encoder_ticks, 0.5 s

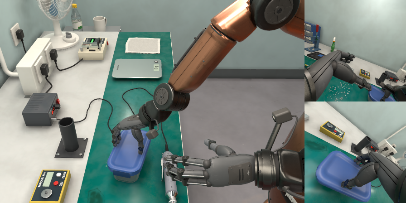R joints -25 65 -27 89 70 -12 -34, 620 -90 80, 9 12 -99, 92 -39 3, 66, tips 13 -1 104, 17 78 105, 4 77 104, -11 79 102. L joints 5 26 -4 145 -19 -67 57, 479 129 289, 60 -73 -33, -79 -60 -12, 81, tips 13 10 103, 18 -89 104, 3 -89 105, -11 -90 102. Torso joints 116. Camera 547 502 681, 0 -80 -60, -100 -1 0
1767,2793,1743,3065,2840,1909,1662,66,13,-1,104,17,78,105,4,77,104,-11,79,102,2110,2347,2004,3696,1836,1284,2694,81,13,10,103,18,-89,104,3,-89,105,-11,-90,102,116

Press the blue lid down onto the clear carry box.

1768,2793,1744,3064,2835,1908,1667,65,13,1,104,17,78,105,3,79,106,-11,79,102,2109,2344,2005,3698,1837,1285,2694,81,13,10,103,18,-89,104,3,-89,105,-11,-90,102,115
